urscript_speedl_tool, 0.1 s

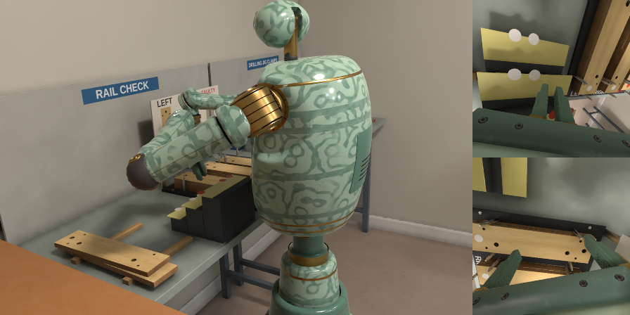R -187 441 1535, 0 100 0, -98 0 21, 110. L -147 454 1319, 21 93 31, 53 -37 76, 12. Base. Camera 623, -2 29 96, 100 6 0

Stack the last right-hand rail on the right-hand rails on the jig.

speedl(in_tool([0.004, -0.002, -0.002, 0.00, 0.00, 0.00]), a=5) # right
rq_move(1) # right
speedl(in_tool([0.000, 0.000, 0.000, 0.00, 0.00, 0.00]), a=5) # left
rq_move(227) # left
set_base([0.083, 0.277, 0.22])
